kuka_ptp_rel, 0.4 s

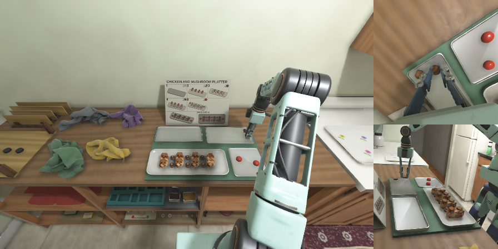R joints 24 53 4 72 -4 55 -92, 601 -226 937, 0 0 -100, -95 30 0, 26. Torso joints 427. Base. Camera 3 135 1569, 73 0 -68, 1 -100 0

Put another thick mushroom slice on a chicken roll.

PTP_REL {A1 -6.84, A2 -9.21, A3 -6.47, A4 10.30, A5 5.89, A6 -1.46, A7 29.19}
GRIP(25.7)
